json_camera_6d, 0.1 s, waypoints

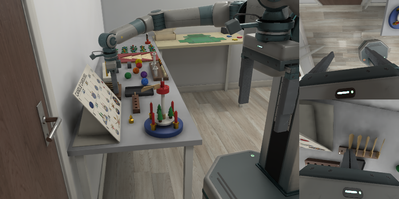R -172 -46 1309, 10 90 42, -9 -41 91, 2. L 255 26 584, 4 91 42, -22 -40 89, 128. Base. Camera 541, -4 -91 -42
{"right": {"position": [-0.172, -0.046, 1.309], "rotation": [-0.992, 0.124, -0.038, -0.086, -0.414, 0.906], "gripper": 0.002}, "left": {"position": [0.255, 0.026, 0.584], "rotation": [-0.974, 0.134, -0.184, -0.223, -0.404, 0.887], "gripper": 0.128}, "base": [0.000, 0.000, 0.000]}

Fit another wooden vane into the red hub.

{"right": {"position": [-0.177, -0.072, 1.296], "rotation": [-0.991, 0.127, -0.036, -0.087, -0.419, 0.904], "gripper": 0.000}, "left": {"position": [0.254, 0.026, 0.584], "rotation": [-0.974, 0.133, -0.184, -0.223, -0.403, 0.888], "gripper": 0.128}, "base": [0.001, 0.000, 0.000]}
